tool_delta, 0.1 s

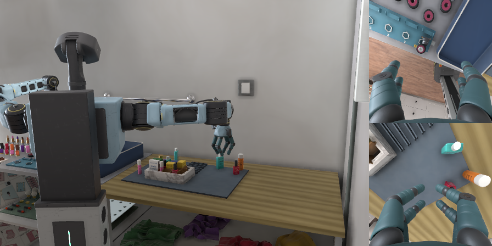R 175 468 1549, -1 100 0, 85 1 52, 19, tips 19 -18 130, 19 17 130, -19 19 130, -19 -19 130. L -683 344 1690, 0 100 0, 100 0 0, 112, tips 19 66 131, 19 -66 131, -19 -66 131, -19 66 131. Base. Camera 599, 0 20 98, 100 2 0

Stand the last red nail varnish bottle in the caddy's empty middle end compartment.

R472548501499499520505t499498501i500503501m500501501r500498501 L500500500 B500500500
